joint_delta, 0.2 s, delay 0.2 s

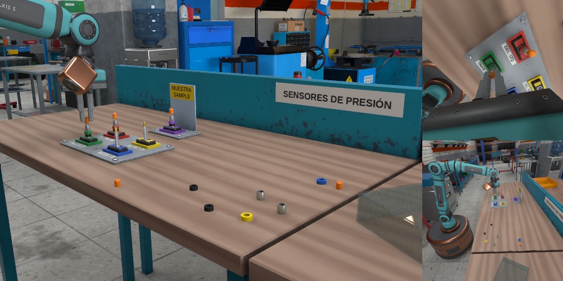R joints -26 8 97 0 75 115, 664 299 79, 0 0 -100, 100 3 0, 11. Camera 543 -873 296, 36 90 -25, 92 -38 -2

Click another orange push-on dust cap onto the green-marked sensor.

R500505512500484500489
